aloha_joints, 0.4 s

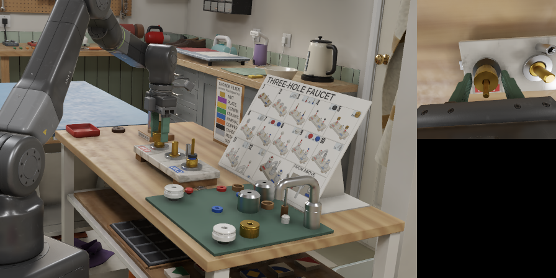R joints -15 50 59 0 71 -139, 678 100 78, 0 0 -100, -43 -90 1, 52. Torso joints 391. Base. Camera -631 -896 495, 82 52 -25, 55 -84 6
[-0.266, 0.872, 1.031, -0.003, 1.241, -2.432, 0.47, 0.391, 0.000, 0.000, 0.000]

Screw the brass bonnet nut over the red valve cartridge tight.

[-0.265, 0.873, 1.029, -0.005, 1.245, -2.649, 0.01, 0.391, 0.000, 0.000, 0.000]
